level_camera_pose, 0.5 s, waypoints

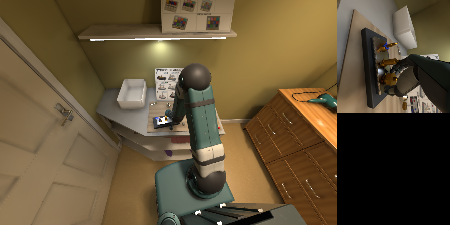R 28 749 544, 31 90 31, -71 0 70, 40, tips 15 20 124, 24 74 125, 7 75 125. Base. Head -12 52. Camera 821, 0 78 62, 100 0 0
R507687386531590531429500570040t500500500i500500500m500500500 B500500500 E500500

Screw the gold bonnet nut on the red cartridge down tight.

R507687386529592525433500574031t501504501i500496500m500498500
